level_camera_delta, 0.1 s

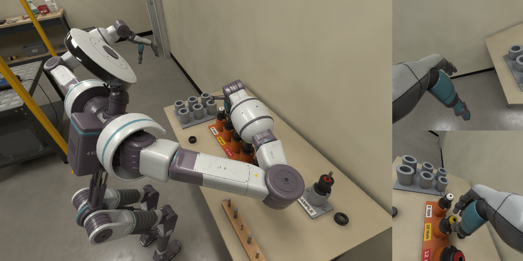R 112 727 903, 0 100 1, 15 -1 99, 26, tips 22 32 153, 34 78 155, 8 79 154. L -394 586 1423, 0 100 0, -75 0 -66, 119, tips 22 14 152, 30 -130 154, 6 -130 154. Camera 916, -7 68 73, 99 10 0

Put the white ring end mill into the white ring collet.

R500459500500500500516t500492500i500511500m500510501 L500500500
